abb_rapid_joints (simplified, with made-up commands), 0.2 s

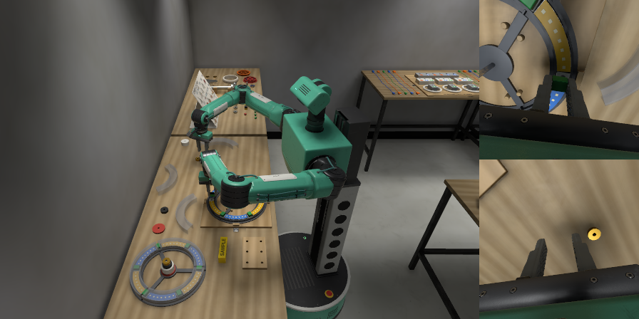R joints 96 63 -93 110 -87 91 -8, 539 -341 125, 0 0 -100, 82 -57 0, 37. L joints 102 14 -107 100 -80 75 -17, 521 -24 79, -1 0 -100, 98 -18 -1, 21. Torso joints 595. Base. Camera 577 1145 1104, -13 -80 -58, -99 17 -1
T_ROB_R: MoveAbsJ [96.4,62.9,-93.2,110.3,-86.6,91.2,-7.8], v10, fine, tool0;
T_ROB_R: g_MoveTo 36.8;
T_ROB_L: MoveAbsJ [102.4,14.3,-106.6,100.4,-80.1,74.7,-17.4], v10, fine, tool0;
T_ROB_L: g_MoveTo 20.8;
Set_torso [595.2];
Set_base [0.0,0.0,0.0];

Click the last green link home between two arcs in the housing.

T_ROB_R: MoveAbsJ [96.4,62.9,-93.2,110.3,-86.6,91.2,-7.6], v10, fine, tool0;
T_ROB_L: MoveAbsJ [100.6,12.4,-107.3,98.2,-81.6,73.5,-17.3], v150, fine, tool0;
T_ROB_L: g_MoveTo 0.0;
Set_base [0.0,0.1,0.0];
